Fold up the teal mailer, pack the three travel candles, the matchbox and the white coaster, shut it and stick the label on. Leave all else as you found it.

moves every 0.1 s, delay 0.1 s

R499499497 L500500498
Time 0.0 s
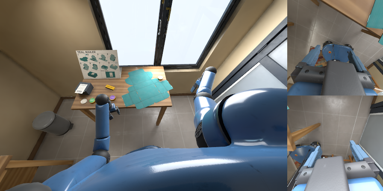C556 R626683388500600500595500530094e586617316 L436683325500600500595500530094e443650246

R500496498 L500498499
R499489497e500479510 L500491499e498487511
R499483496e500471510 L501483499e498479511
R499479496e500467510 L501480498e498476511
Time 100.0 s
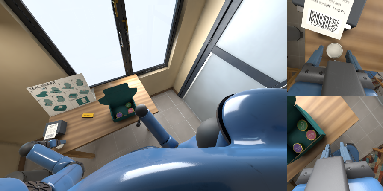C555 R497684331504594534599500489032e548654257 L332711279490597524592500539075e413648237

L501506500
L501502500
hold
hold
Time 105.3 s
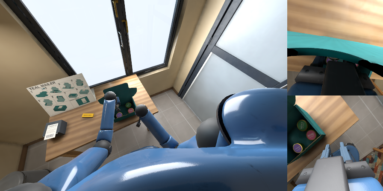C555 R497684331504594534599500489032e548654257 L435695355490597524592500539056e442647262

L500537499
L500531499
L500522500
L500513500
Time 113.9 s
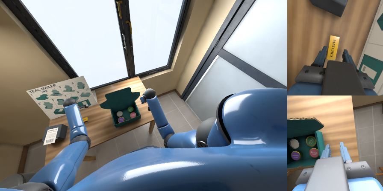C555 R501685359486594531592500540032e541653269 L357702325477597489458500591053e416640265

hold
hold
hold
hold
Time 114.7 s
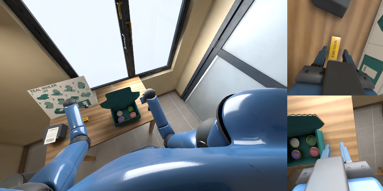C555 R500684360486594532592500540032e540653272 L357702326477597489458500591053e415640267

L501513500
L501525500
L501526500
L500520500
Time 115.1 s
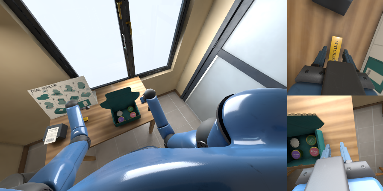C555 R500684360486594532592500540032e540653271 L357709326477597489458500591053e415640267

L500512499
L500506500
hold
hold
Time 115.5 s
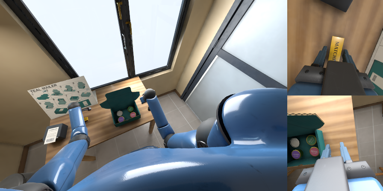C555 R500684360486594532592500540032e540653272 L357714326477597489458500591053e414639268

L500500500500500500480
hold
hold
hold
hold
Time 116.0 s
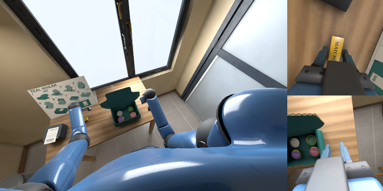C555 R500684360486594532592500540032e540653272 L357714326477597489458500591051e414639268

hold
hold
hold
L500493500
L501484500500501500500
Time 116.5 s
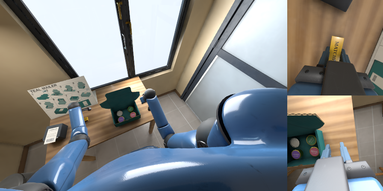C555 R500684360486594532592500540032e540653272 L357714326477597489458500591036e414639268

L504472499500504500500
L509465498500509500500
L518472498500519500500
L527484497500528500500
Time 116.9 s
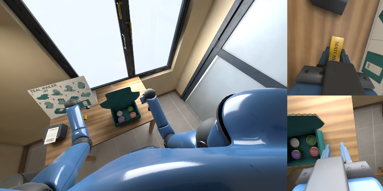C555 R501684360486594532592500540032e540653272 L360701326475597492468499595036e417642265

L532490497499533500500
L533491497499534500500
L533491497500533500500
L533491498500533500500
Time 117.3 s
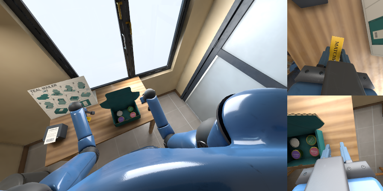C555 R500684360486594532592500540032e540653272 L374696325474597505518500598036e427648254

L533491497500533500500
L533491497500533500500
L534492495500534500500
L535493491499532499500
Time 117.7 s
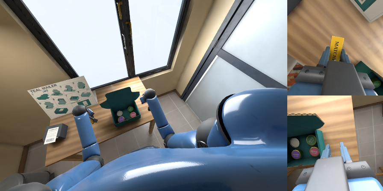C555 R500684360486594532592500540032e540653272 L389692324479596517564500577036e434652244

L536494484499523499500
L536496478500514500500
L537498472500507500500
L539499469500503500500
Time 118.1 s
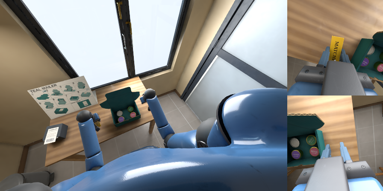C555 R500684360486594532592500540032e540653271 L405690315486596522585500553036e440654232

L541500477500503500500
L543501489500503499500
L544501506500504499500
L544500521500504500500
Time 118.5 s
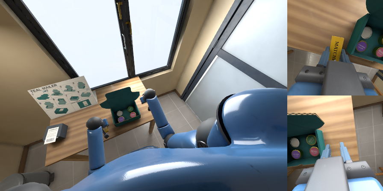C555 R500684360486594532592500540032e540653272 L424690308487596523587500549036e445654219

L543500531500504500500
L541500535500504499500
L540500537500504499500
L540499538500504499500
